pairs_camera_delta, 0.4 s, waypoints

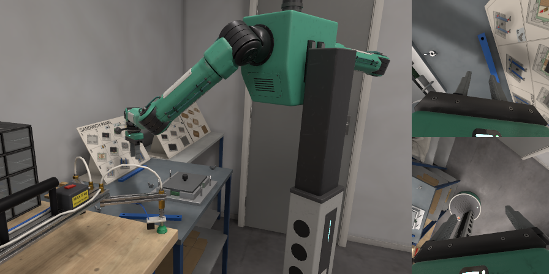R 515 -282 1592, -2 97 23, 93 -6 36, 110. L -355 93 1434, -2 97 23, -64 -19 74, 40. Base. Camera 550, 2 -97 -24

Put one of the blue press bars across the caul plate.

R: position x=+0 y=+0 z=+0 rotation rx=+0.1 ry=+0.0 rz=+0.0 | L: position x=-32 y=-9 z=+17 rotation rx=+0.7 ry=-28.5 rz=-6.4 | base forward=+0 left=+0 turn_left=+0.0
